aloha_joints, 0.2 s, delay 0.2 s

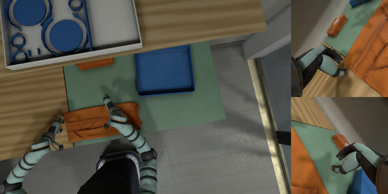R joints 47 19 -12 96 49 -92 37, 625 -122 112, 21 6 -98, 92 33 21, 28, tips 13 19 104, 18 60 105, 4 60 105. L joints 50 50 -34 113 72 -96 68, 537 172 101, 2 1 -100, -96 28 -2, 28, tips 13 -19 104, 18 -59 105, 4 -60 105. Torso joints 213. Base. Camera 491 -309 1244, 11 -2 -99, -18 -98 0
[0.868, 0.874, -0.590, 1.980, 1.250, -1.668, 1.184, 0.35, 0.013, -0.019, 0.104, 0.018, -0.059, 0.105, 0.004, -0.060, 0.105, 0.828, 0.326, -0.206, 1.676, 0.855, -1.609, 0.644, 0.35, 0.013, 0.019, 0.104, 0.018, 0.060, 0.105, 0.004, 0.060, 0.105, 0.213, 0.000, 0.000, 0.000]

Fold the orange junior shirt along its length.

[0.793, 0.925, -0.565, 2.070, 1.198, -1.549, 0.998, 0.35, 0.013, -0.018, 0.104, 0.018, -0.060, 0.105, 0.004, -0.060, 0.105, 0.860, 0.313, -0.284, 1.652, 0.852, -1.541, 0.521, 0.35, 0.013, 0.018, 0.104, 0.018, 0.060, 0.105, 0.004, 0.060, 0.105, 0.213, 0.000, 0.000, 0.000]
